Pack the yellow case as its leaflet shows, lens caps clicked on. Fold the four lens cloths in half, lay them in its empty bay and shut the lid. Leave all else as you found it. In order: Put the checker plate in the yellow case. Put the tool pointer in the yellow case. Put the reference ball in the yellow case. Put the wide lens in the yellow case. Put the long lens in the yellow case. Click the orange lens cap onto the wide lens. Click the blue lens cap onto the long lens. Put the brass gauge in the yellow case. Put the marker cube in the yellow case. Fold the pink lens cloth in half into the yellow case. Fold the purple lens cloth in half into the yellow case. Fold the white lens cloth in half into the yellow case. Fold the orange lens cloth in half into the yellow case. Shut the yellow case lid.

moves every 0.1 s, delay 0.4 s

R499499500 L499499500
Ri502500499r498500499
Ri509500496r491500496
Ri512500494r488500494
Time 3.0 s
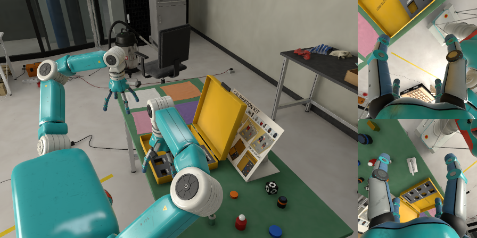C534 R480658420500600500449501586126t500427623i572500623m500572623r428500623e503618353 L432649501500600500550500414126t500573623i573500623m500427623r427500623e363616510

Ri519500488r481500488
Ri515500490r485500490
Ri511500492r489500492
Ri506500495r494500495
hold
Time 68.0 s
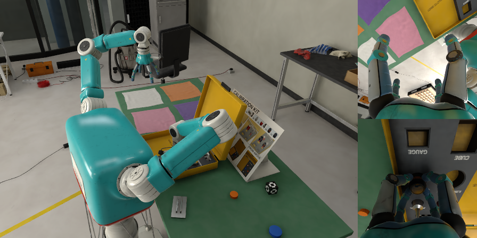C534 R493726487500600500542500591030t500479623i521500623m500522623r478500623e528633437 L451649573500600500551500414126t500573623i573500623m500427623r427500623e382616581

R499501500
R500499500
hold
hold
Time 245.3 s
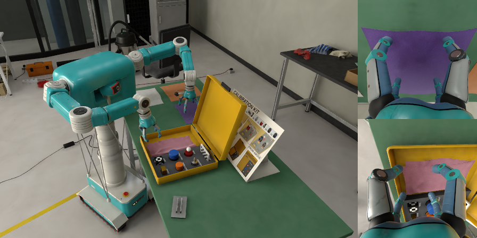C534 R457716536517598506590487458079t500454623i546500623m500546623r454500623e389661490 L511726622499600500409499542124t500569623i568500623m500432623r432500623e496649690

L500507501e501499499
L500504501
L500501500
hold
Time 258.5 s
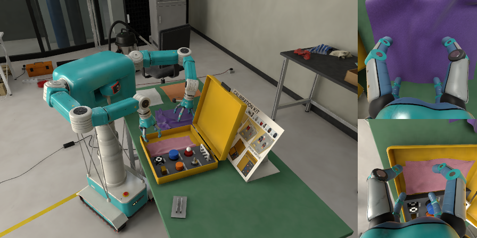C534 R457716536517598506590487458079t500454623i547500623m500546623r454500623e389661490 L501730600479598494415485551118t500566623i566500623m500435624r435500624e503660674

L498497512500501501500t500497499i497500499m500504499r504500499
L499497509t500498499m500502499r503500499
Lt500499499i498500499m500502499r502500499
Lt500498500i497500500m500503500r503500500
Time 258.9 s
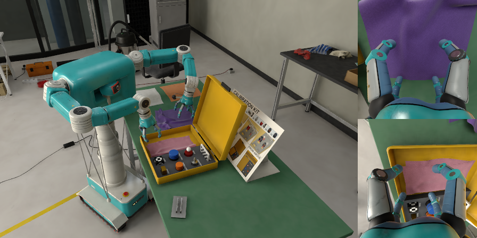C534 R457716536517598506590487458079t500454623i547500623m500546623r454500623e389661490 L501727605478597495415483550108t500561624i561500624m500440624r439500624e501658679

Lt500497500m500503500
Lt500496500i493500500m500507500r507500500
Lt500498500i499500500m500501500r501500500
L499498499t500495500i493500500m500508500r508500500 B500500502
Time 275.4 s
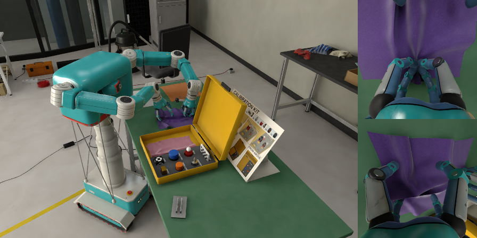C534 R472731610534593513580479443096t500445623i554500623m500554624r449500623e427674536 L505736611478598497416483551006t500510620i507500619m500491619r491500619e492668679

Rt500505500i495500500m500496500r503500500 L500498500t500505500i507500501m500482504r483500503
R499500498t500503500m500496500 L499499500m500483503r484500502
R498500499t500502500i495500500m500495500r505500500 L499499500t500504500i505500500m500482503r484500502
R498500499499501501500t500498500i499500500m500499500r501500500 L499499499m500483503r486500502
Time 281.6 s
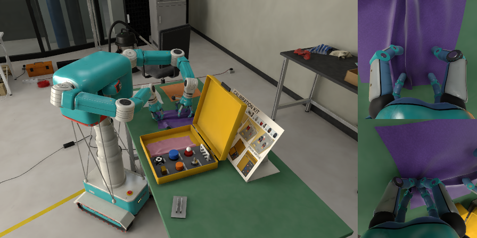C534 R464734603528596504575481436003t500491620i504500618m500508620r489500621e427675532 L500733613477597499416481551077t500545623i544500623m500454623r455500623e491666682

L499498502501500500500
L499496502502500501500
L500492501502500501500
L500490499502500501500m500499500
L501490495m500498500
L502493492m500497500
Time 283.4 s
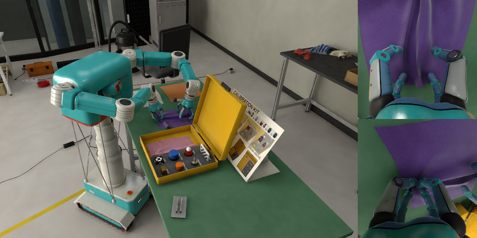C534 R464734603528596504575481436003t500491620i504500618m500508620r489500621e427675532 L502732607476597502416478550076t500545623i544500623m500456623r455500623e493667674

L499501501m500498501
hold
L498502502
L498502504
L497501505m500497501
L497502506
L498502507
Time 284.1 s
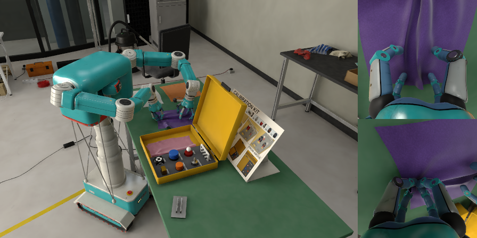C534 R464734603528596504575481436003t500491620i504500618m500508620r489500621e427675532 L502733607476597501416479550075t500545623i544500623m500456623r455500623e493667674

L498502507502499501500
L498502507m500501500
L498503508m500502500
L498503508m500503500
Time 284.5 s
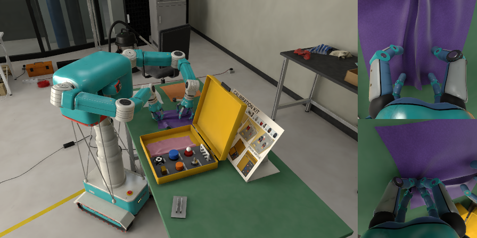C534 R464734602528596504575481436003t500491620i504500618m500508620r489500621e427675532 L501732608477597501416480551078t500545623i544500623m500453623r455500623e492667676

L498502508m500504500
L498502507m500505501
L498502507m500505501
L498502507m500506501
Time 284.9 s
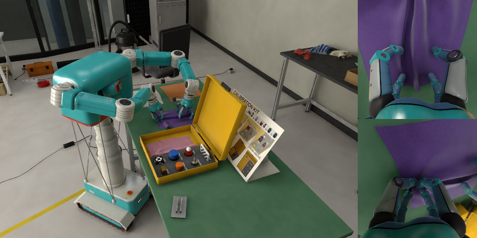C534 R464734602528596504575481436003t500491620i504500618m500508620r489500621e427675532 L501732609477597501416479551080t500545623i544500623m500452623r455500623e492667677

L497502507
L497502507m500507500
L497502507
Lm500507500
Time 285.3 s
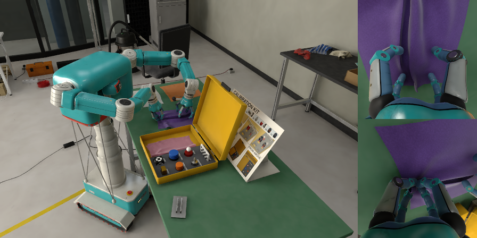C534 R464734602528596504575481436003t500491620i504500618m500508620r489500621e427675532 L501732611477597501416479551079t500545623i544500623m500452623r455500623e492666679

hold
hold
L499500502499500500500t500497500i496500500r504500500
L500500503t500493499i490500499m500510499r510500499
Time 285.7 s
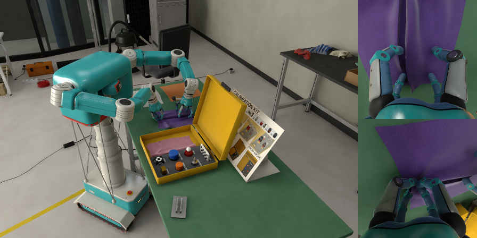C534 R464734603528596504575481436003t500491620i504500618m500508620r489500621e427675532 L500733613477597501416479550077t500545623i544500623m500454623r455500623e492666680

L500500502499499501500t500498500i497500500m500503500r503500500
L501500501t500493499i490500498m500510499r510500499
L501500500t500500501i499500500m500500501r500500501
L501500500t500496499i493500499m500506499r506500499
L502499500t500499501i501500501m500500501r499500501
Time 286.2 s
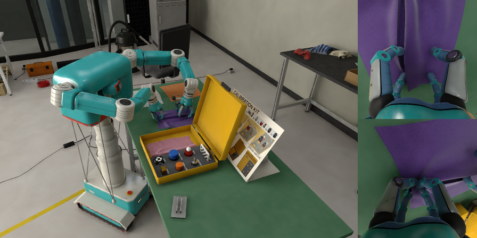C534 R464734603528596504575481436003t500491620i504500618m500508620r489500621e427675532 L500733613477597500416480551073t500543623i543500623m500457623r457500623e491666681

L502499500t500496499i495500499m500505499r506500499
L502499499t500498501i500500501m500500501r501500501
Lt500496499i494500499m500505499r506500499
L501499500t500491498i487500497m500513497r513500497
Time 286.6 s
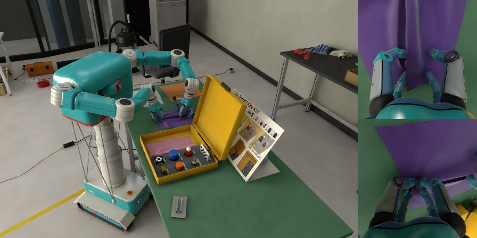C534 R464734603528596504575481436003t500491620i504500618m500508620r489500621e427675532 L501733613476597499416480550061t500538623i535500622m500464623r464500623e491667681

L502500500t500496500i497500500m500503500r503500500
L502500500t500498500i498500500m500502500r503500500
L502499500t500495499i493500498m500507498r508500498
L502499500t500501501i501500501m500499501r499500501
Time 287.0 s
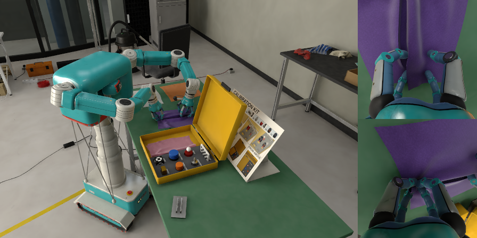C534 R464734603528596504575481436003t500491620i504500618m500508620r489500621e427675532 L502733613476597500416479550053t500534623i532500623m500468622r467500623e491667681

Lt500496499i495500499m500505499r506500498
L501499500t500500501i502500502m500498502r498500502
L502499500499500499500t500497501i499500502m500501502r501500502
L502499500r500500502
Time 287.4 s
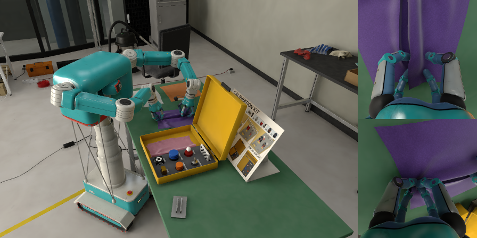C534 R464734603528596504575481436003t500491620i504500618m500508620r489500621e427675532 L503734613476597500416479550041t500529622i525500621m500475621r475500622e492667680

L502500500t500496501i496500501m500503501r503500501
L502500500t500495500m500503500r503500500
L502500500499500500500t500496499i494500498m500505499r506500498
L502500500t500491496i486500494m500513495r515500494
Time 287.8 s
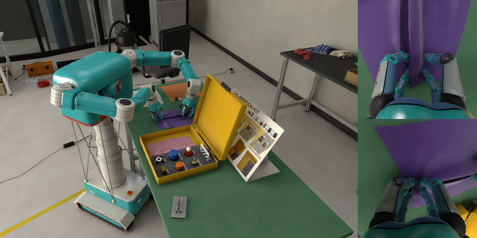C534 R464734603528596504575481436003t500491620i504500618m500508620r489500621e427675532 L504734612476597499416480550037t500527623i524500623m500476622r476500623e492667680

Lt500495500i496500500m500504501r505500500
L501499500t500498501
L502499500499500500500t500499502i500500503m500499503r499500503
L502499499t500498501i500500501m500499501r499500501
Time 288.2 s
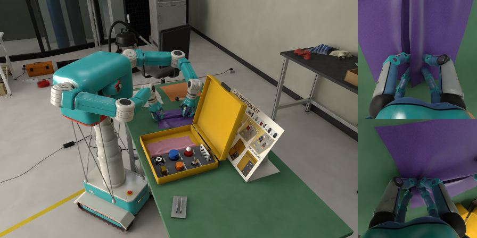C534 R464734603528596504575481436003t500491620i504500618m500508620r489500621e427675532 L505734612477597498416481550028t500522623i520500623m500480623r479500623e492667680

L502500500499500499500t500494497i491500496m500508496r508500496
L502500499t500497500i497500500m500502500r503500500
L502500500t500498499i496500498m500503499r503500499
L502499500499500500500t500494497i491500495m500509495r509500495
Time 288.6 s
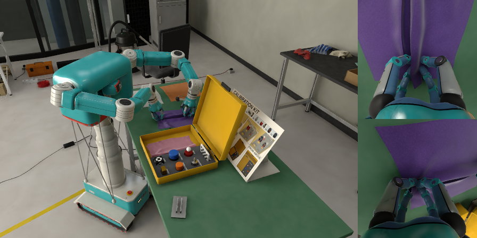C534 R464734603528596504575481436003t500491620i504500618m500508620r489500621e427675532 L506734612477597497416481551018t500517623i516500623m500486623r486500623e492668680

L502500499t500487493i481500488m500518489r518500489
L502500499t500486492i481500487m500520487r520500487
L502500500t500488493i482500488r519500488
hold
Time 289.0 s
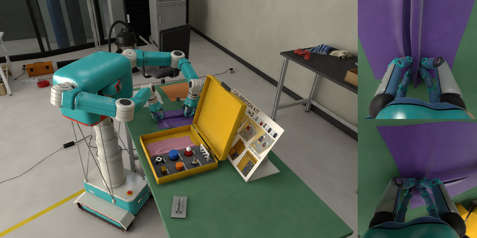C534 R464734603528596504575481436003t500491620i504500618m500508620r489500621e427675532 L507735612477597497416482551010t500513622i511500622m500489622r489500622e492668680

hold
hold
R499498500500499501500 L500498500
R499497500 L500497500499501500500
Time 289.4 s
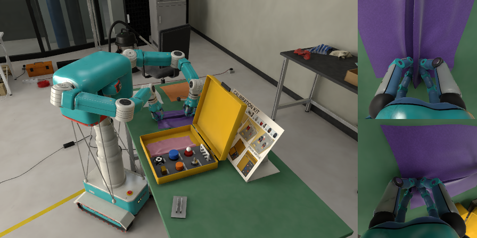C534 R464734603528596504575481436003t500491620i504500618m500508620r489500621e427675532 L508735611477597496416483551005t500510621i508500620m500492620r492500620e492668679

R499495500499498501500 L499495500
R499493501499497501500 L499493501
R499492501500497501500 L499490500500501500500
R499491500500497501500 L498489500500502500500
R499490500499497501500 L498488500499502500500
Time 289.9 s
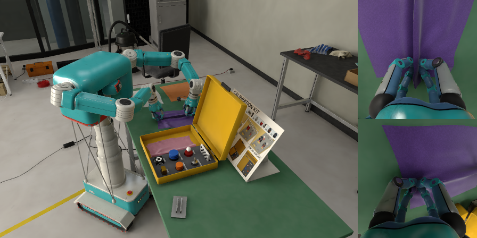C534 R464734602527596504575481437003t500491620i504500618m500508620r489500621e427675532 L508734611477597495416483552005t500510621i508500620m500492620r492500620e492668679

R499490500499496501500 L498488500
R499489500499496501500m500483489 L498489500499501500500
R498489499499497502500 L498489499
R497487498 L497486498
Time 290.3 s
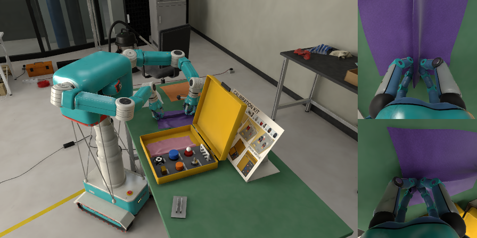C534 R464731603525597505578482441003t500491620i504500618m500508620r489500621e427673532 L508731611477597495417483553005t500510621i508500620m500492621r492500620e492667680

R497484498500499502500 L496483498500500499500
R497482497 L495481498501500498500
R496482497500500501500 L495482498
R495482497499500501500 L495482498500499499500
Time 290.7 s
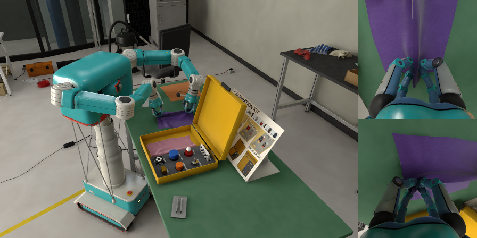C534 R464727602524597505581483445003t500491620i504500618m500508620r489500621e427671531 L507728611477597495418484555005t500510621i508500620m500492621r492500620e492665681

R495482497499499502500 L495482498500499498500
R496482496i488500492 L495482497
R495483495500500502500 L494483495501500499500
R493484492500499502500 L493483493501499499500
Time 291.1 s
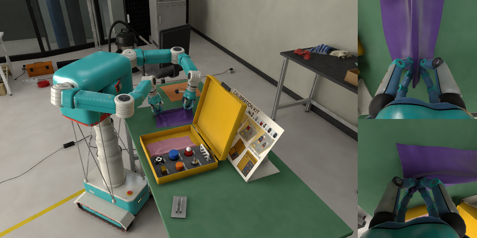C534 R462720601521598505583485446003t500491620i504500618m500508620r489500621e427667530 L505720610479598495418485555005t500510621i508500620m500492621r492500620e492661681

R492484490499498502500 L492483491500498498500
R492484487 L491484490500498498500
R491485485500498501500e497491484 L490486488500498499500
R491487484500498502500 L490487487500498499500
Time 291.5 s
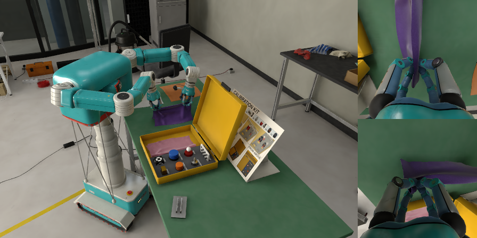C534 R460713599519598504583486446003t500491620i504500618m500508620r489500621e428664528 L503713609481598496417486554005t500510621i508500620m500492621r492500620e492658681

R490487484499498502500 L490487487501498498500
R490487484499498502500 L490487487501498498500
R491487485500498501500 L490487487500498499500
R492489486500498501500 L491488489500498499500
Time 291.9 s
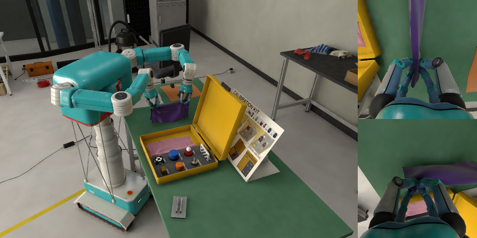C534 R457708595517598504585487448003t500491620i504500618m500508620r489500621e427661522 L501707605483598495415488552005t500510621i508500620m500492621r492500620e492655678

R493491489 L492490492
R495493492499499501500 L494493494500499499500
R496495495 L496494495
R497496497500499501500
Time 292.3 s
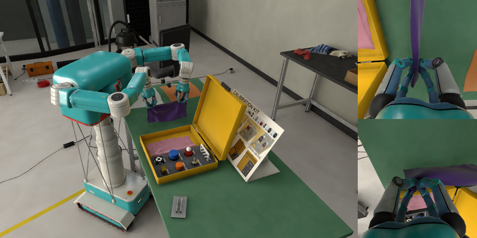C534 R453702587515599504587489451003t500491620i504500618m500508620r489500621e425658516 L496702599486599496413490549005t500510621i508500620m500492621r492500620e493652673

hold
hold
hold
R499499501
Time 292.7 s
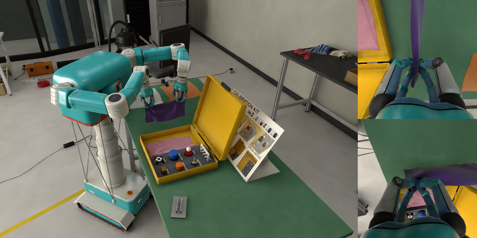C534 R451699583513599504588490453003t500491620i504500618m500508620r489500621e423657512 L493699596487599496412490547005t500510621i508500620m500492621r492500620e493651670

hold
hold
hold
hold
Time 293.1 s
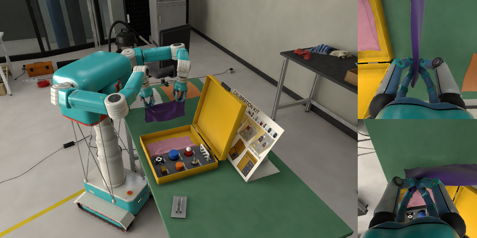C534 R451699583513599504588491454003t500491620i504500618m500508620r489500621e423657512 L493699595487599496412490547005t500510621i508500620m500492621r492500620e493651670

hold
hold
hold
R499500497 L498499497500499500500
R498501493 L498500494
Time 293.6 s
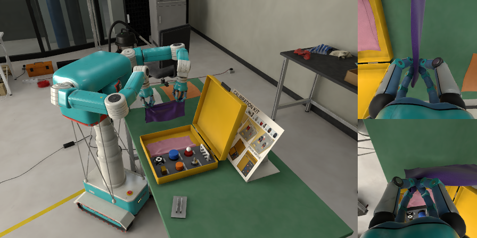C534 R451699583513599504588491454003t500491620i504500618m500508620r489500621e423657512 L493699595487599496412490547005t500510621i508500620m500492621r492500620e493651670

R498501489500499500500 L497501490
R497502487 L496502488500499499500
R497503483499499501500 L495503485500498499500e502499485
R496504479499498501500m500483489 L494504481500498499500e500499483
R497505478 L494504480500498499500
